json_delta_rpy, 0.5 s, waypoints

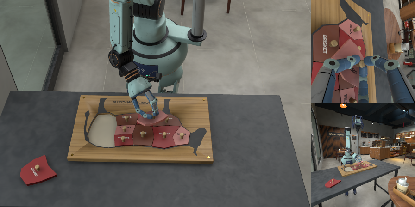R 405 172 98, 43 67 -60, 89 -22 39, 11, tips 0 -15 146, 9 5 144, -13 8 146. Base. Camera 1297 482 1194, -64 -22 -74, -32 95 0

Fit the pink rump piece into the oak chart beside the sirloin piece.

{"arm": {"position": {"x": 66.9, "y": -92.2, "z": -5.0}, "rotation": {"roll": -0.2, "pitch": 0.0, "yaw": -21.9}, "grip": 0.00, "thumb": {"thumb_x": 0.0, "thumb_y": 7.0, "thumb_z": -3.0}, "index": {"index_x": -2.3, "index_y": -1.5, "index_z": -1.3}, "middle": {"middle_x": 6.0, "middle_y": -9.0, "middle_z": -4.0}}, "base": {"forward": -0.1, "left": 0.2, "turn_left": 0.0}}
